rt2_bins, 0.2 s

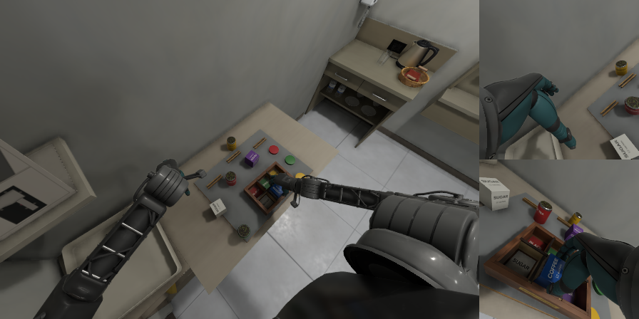R 280 -378 96, -1 0 -100, 100 -3 -1, 61, tips 15 7 125, 24 83 126, 7 84 126, -10 42 59. L 517 -50 357, 0 0 -100, -98 18 0, 96, tips 15 12 123, 21 -106 124, 4 -106 125, -13 -107 122. Base. Camera 207 -44 927, 34 -33 -88, -69 -72 0

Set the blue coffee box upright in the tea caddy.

0 133 138 141 129 127 126 64 128 127 128 128 132 128 128 131 128 128 128 132 128 128 128 128 128 128 0 128 128 128 128 128 128 128 128 128 128 128 128 128 128 128
